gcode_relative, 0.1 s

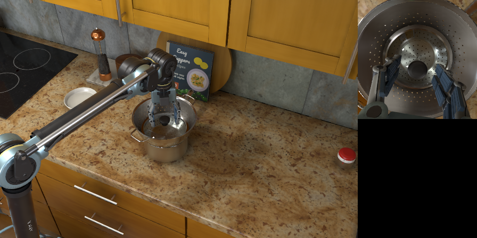R 455 588 160, 0 0 -100, 84 55 0, 75. Camera 970 -325 1182, -32 64 -70, 90 43 -1

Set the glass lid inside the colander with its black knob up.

G91 G1 X0.0 Y0.0 Z2.2
